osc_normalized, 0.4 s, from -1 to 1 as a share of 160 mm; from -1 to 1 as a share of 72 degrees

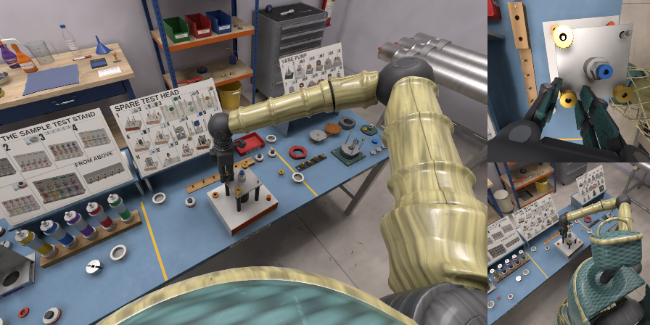R 679 -113 209, 0 0 -100, -100 7 0, 35. Head -16 48. Camera 126 -23 889, 64 -19 -74, -28 -96 0

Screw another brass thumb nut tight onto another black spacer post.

[-0.002, 0.000, -0.005, 0.000, -0.003, 0.222, 0.38, 0.000, 0.000]
